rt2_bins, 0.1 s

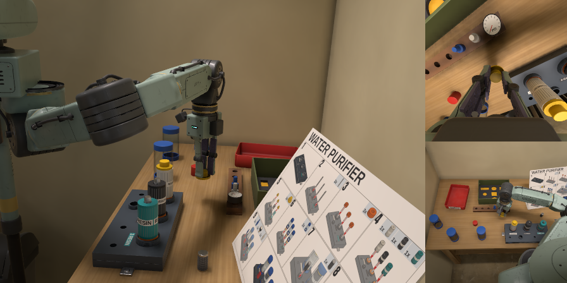R 618 5 95, 1 1 -100, -71 -71 -1, 22. Base. Camera 437 -935 459, 20 94 -29, 98 -20 4

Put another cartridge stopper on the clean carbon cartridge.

0 121 115 137 128 128 128 253 128 128 128
